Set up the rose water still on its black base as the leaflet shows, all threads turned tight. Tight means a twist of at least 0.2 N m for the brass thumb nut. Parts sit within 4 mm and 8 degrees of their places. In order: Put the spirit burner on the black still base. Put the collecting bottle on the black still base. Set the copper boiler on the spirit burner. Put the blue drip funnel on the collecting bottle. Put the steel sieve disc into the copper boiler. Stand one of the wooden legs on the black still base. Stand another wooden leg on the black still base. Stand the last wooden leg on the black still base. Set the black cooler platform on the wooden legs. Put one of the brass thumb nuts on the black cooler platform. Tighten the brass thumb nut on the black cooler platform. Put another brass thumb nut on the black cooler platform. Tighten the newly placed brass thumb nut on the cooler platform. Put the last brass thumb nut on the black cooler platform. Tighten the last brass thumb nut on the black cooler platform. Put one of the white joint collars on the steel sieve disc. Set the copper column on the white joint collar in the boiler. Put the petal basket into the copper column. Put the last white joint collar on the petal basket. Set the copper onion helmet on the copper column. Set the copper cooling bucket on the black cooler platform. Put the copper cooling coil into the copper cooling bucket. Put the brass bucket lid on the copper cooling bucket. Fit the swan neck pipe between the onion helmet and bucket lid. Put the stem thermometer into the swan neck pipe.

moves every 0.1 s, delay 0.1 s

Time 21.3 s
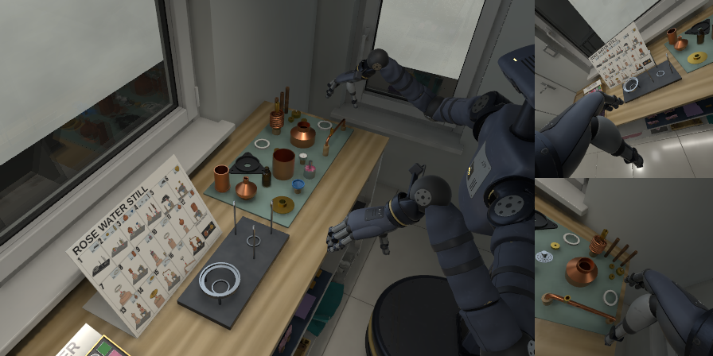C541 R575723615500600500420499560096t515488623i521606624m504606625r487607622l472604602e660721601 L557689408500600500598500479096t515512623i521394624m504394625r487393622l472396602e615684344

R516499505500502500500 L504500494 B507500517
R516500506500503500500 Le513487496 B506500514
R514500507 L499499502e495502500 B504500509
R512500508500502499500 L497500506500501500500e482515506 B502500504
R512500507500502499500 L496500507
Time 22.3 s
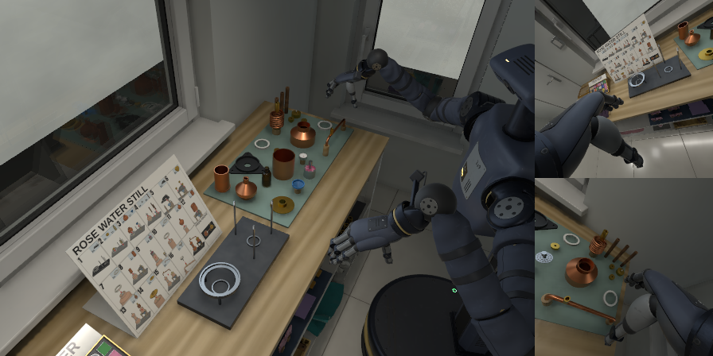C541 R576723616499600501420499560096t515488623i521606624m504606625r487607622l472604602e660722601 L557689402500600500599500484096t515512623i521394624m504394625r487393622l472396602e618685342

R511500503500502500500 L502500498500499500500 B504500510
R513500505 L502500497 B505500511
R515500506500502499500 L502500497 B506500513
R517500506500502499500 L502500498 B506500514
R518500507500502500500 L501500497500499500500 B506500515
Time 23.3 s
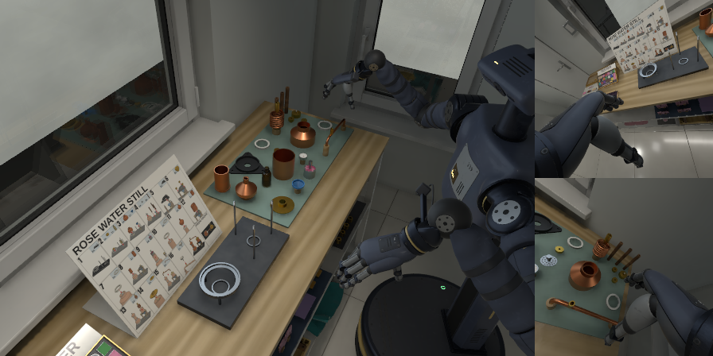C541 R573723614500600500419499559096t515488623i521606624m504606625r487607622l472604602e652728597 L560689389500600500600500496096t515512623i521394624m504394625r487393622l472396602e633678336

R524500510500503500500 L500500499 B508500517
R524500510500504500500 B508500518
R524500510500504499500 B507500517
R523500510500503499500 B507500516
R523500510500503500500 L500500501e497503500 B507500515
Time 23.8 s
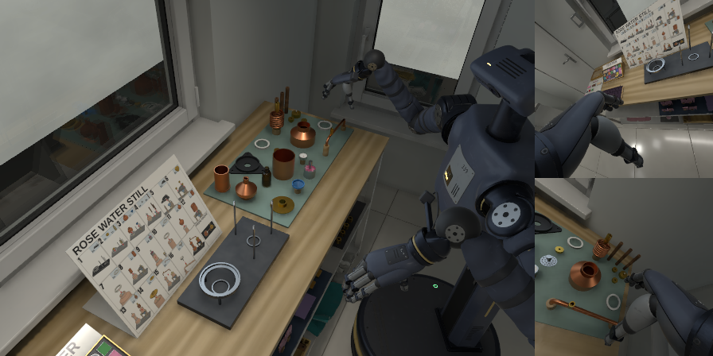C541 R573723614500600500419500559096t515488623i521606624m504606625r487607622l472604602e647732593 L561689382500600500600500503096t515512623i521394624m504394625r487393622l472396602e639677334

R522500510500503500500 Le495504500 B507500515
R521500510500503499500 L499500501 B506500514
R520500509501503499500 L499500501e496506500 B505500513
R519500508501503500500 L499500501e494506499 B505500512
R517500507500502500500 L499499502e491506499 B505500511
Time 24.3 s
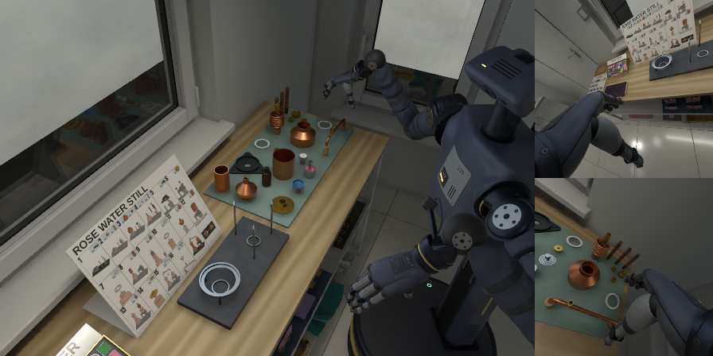C541 R574723615499600501420499559096t515488623i521606624m504606625r487607622l472604602e643735589 L563690377500600500600500508096t515512623i521394624m504394625r487393622l472396602e641680333

R515500507500502500500 L497500502500501500500e492507500 B504500509
R513500507500502499500 L497500502 B503500507
R512500506500502499500 L498500503500501500500 B503500505
R510499504500502500500 L498500503 B502500504
R506500503 L498500502
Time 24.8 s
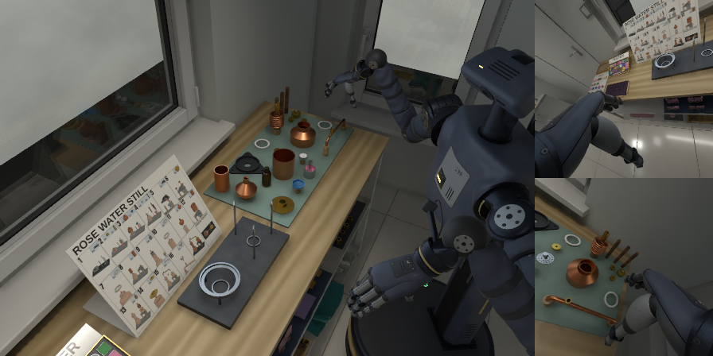C541 R575723616500600500420500560096t515488623i521606624m504606625r487607622l472604602e642737587 L562689376500600500600500509096t515512623i521394624m504394625r487393622l472396602e637684333

R505500503500501500500 L498500502500501500500
R505500502 L499500502 B500500501
R503500502 L499500501e494506501
R502500501 B501500501
R503500501500501500500 B501500502
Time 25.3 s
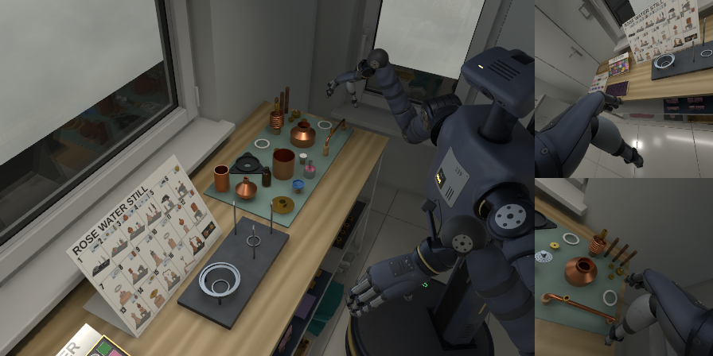C541 R576723616500600500421500561096t515488623i521606624m504606625r487607622l472604602e642737586 L561689376500600500600500509096t515512623i521394624m504394625r487393622l472396602e635686333

R503500501 L501500500 B501500503
R504500501 B502500503
R505500501 L501499499 B502500504
R504500502 L500500499 B502500505
R505500502500501500500 L501500499500499500500 B502500505
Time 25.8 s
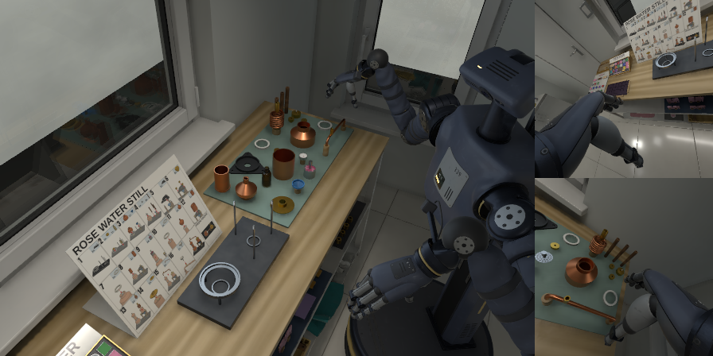C541 R576723616500600501420499560096t515488623i521606624m504606625r487607622l472604602e640738585 L562689375500600500599500510096t515512623i521394624m504394625r487393622l472396602e637686333

R507500503 L502500499 B502500505
R508500503500501500500 B502500506
R508500503 L501500499 B503500507
R508500503500501500500 B503500507
R509500504500502499500 B503500507
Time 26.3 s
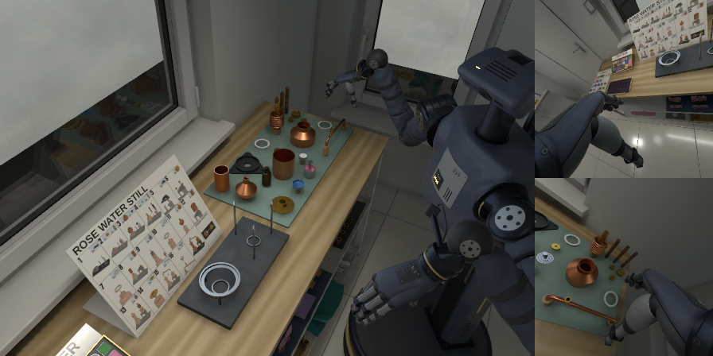C541 R575723616499600500420499560096t515488623i521606624m504606625r487607622l472604602e638738583 L564690372500600500599500513096t515512623i521394624m504394625r487393622l472396602e640685332

R510500504 B503500507
R510500505500501500500 L501499500 B504500508
R511500505 L501500499 B504500508
R511500504500502500500 B504500508
R512500504 B504500508
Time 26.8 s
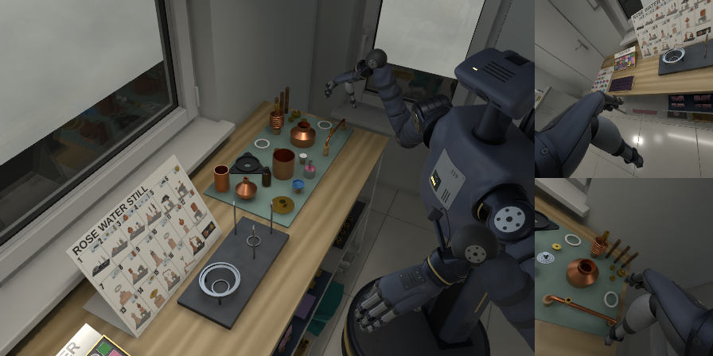C541 R575723616500600500420500560096t515488623i521606624m504606625r487607622l472604602e636739582 L565690369500600500599500516096t515512623i521394624m504394625r487393622l472396602e643684332

R512500505500502500500 B504500509
R511500505500502500500 L501500500 B503500509
R512500505 B503500509
R513499506500502500500 B504500509
R513500506 B504500509
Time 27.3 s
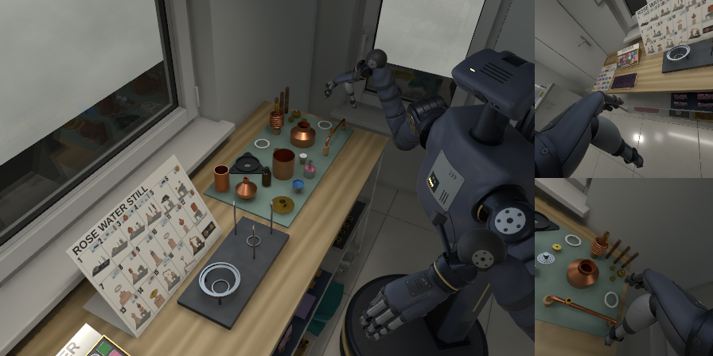C541 R575723615499600500420499560096t515488623i521606624m504606625r487607622l472604602e632740579 L567689366500600500598500520096t515512623i521394624m504394625r487393622l472396602e647684331

R512500505500502499500 L499500500 B504500508
R512500505 B504500508
R512500505500502500500 B504500509
R512500505 B504500509
R512500505500501500500 B504500508
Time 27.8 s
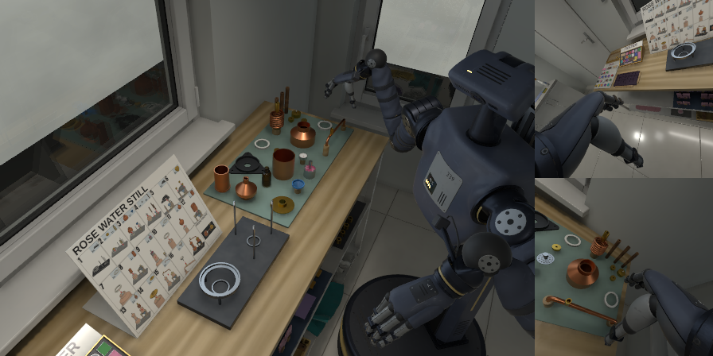C541 R574723615500600500420500560096t515488623i521606624m504606625r487607622l472604602e629741577 L568689363500600500597500523096t515512623i521394624m504394625r487393622l472396602e649684330

R512500505500502500500 L499500500 B503500508
R512500505500502500500 B503500508
R511500505 B503500507
R510500504500502500500 L500500500 B503500507
R510500504 B503500507
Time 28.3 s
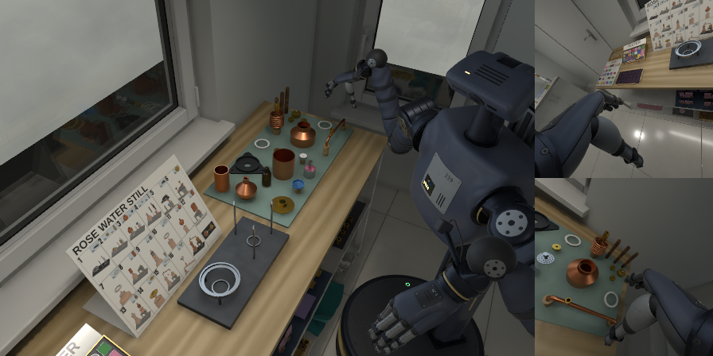C541 R575723616499600500420500560096t515488623i521606624m504606625r487607622l472604602e627741575 L569689360500600500597500526096t515512623i521394624m504394625r487393622l472396602e651684330

R510499504 B503500506
R509500504500501500500 L499500501 B503500505
R509500504500502500500 B502500505
R508500504 B502500505
R507500503500501499500 L500499500 B502500505
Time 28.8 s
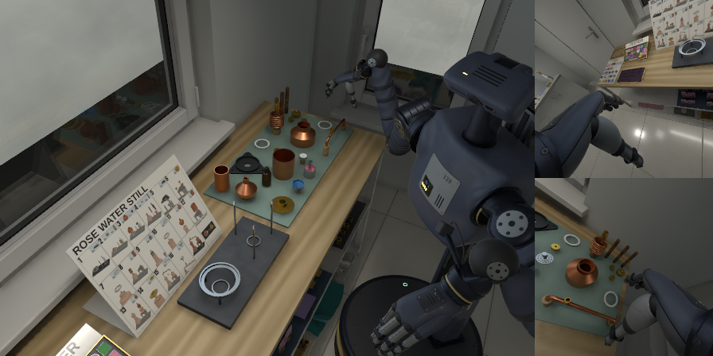C541 R575723616499600500420499560096t515488623i521606624m504606625r487607622l472604602e625741574 L570690358500600500596500528096t515512623i521394624m504394625r487393622l472396602e651685330

R506500502 B502500504
R505500502500501500500 L498500501 B501500503
R505500503 B501500502
R505500503500501500500 L499500501500501500500 B501500502
R504500501
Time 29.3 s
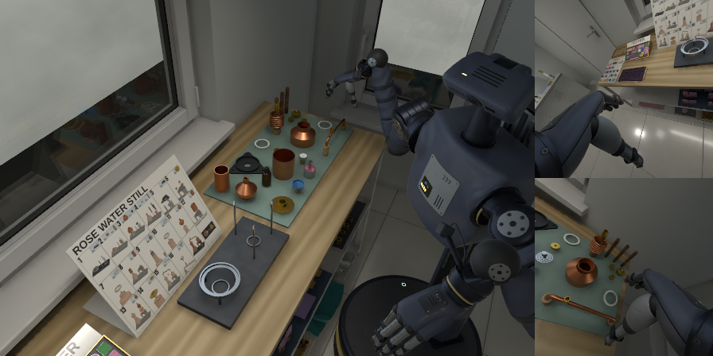C541 R576723616500600500421500561096t515488623i521606624m504606625r487607622l472604602e624741573 L570689358500600500596500528096t515512623i521394624m504394625r487393622l472396602e651686330

R502500500 B500500501
R503500501 L499500501
R506500503500501500500 L500500501 B502500503
R508500504 L502500499 B504500507
R509500504500501500500e508499500 L504500496500499500500 B505500511
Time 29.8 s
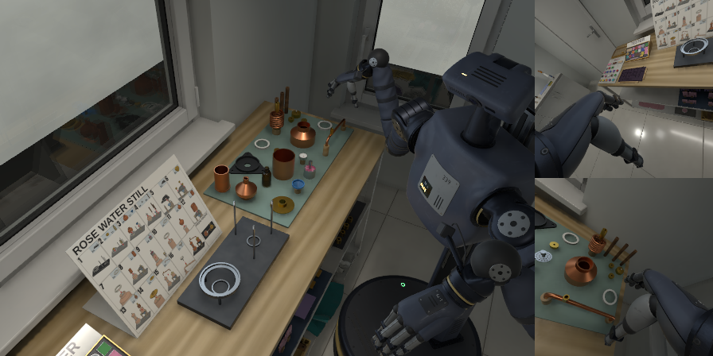C541 R576723616500600500421500561096t515488623i521606624m504606625r487607622l472604602e624741572 L571689357500600500596500529096t515512623i521394624m504394625r487393622l472396602e652686329

R511500504 L506500496500498500500 B505500514
R513499505500502500500 L506500497 B506500514
R513500505 B505500512
R511501505500502500500 L498500500 B504500508
R510500505 L496500502500501500500 B502500504
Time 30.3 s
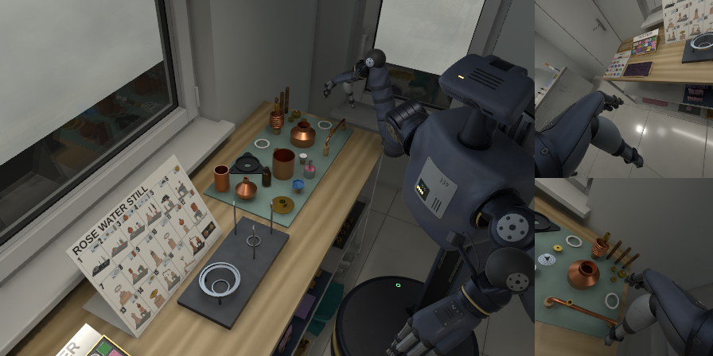C541 R573723615500600500420500560096t515488623i521606624m504606625r487607622l472604602e620741570 L575689351500600500594500535096t515512623i521394624m504394625r487393622l472396602e660683330

R509499504500502500500 L494500503
R508500503 L495500504500501500500
R505500502 L496499503500501500500
R502500501
hold
